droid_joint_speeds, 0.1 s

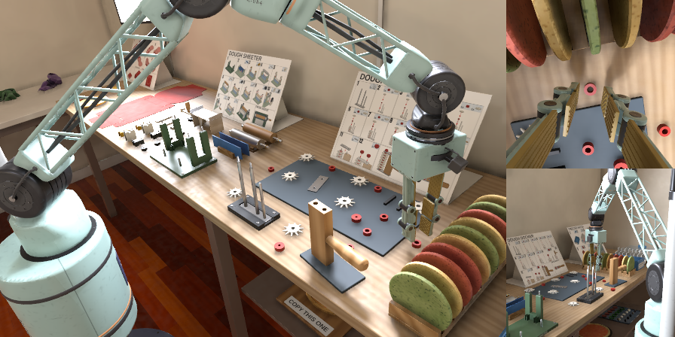R joints 46 49 77 0 55 -116, 669 -665 56, -1 0 -100, -94 34 1, 36. Torso joints 88. Camera -23 -1017 672, 50 71 -50, 76 -63 -13

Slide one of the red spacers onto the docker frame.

[0.00, -0.01, 0.01, 0.00, -0.01, 0.00, 0.80, 0.000]
